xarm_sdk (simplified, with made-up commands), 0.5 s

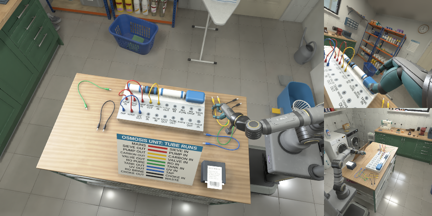R 577 3 298, 50 -16 -85, 30 -89 34, 17, tips 13 19 104, 13 60 105, 5 36 62. Base. Camera 790 469 1191, 5 -45 -89, -99 -14 2
arm.set_servo_cartesian([577.4, 3.4, 297.9, 158.2, -23.1, 27.7])
arm.set_gripper_position(183)
arm.move_thumb(13.1, 18.5, 104.4)
arm.move_index(12.8, 60.4, 105.3)
arm.move_middle(5.1, 36.4, 62.1)
base.move(0.0, 0.0, 0.0)

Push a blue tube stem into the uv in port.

arm.set_servo_cartesian([566.6, 5.3, 275.6, 155.7, 7.2, 44.4])
arm.set_gripper_position(184)
arm.move_thumb(12.8, 18.0, 104.4)
arm.move_index(12.4, 60.7, 105.5)
arm.move_middle(4.7, 37.0, 61.9)
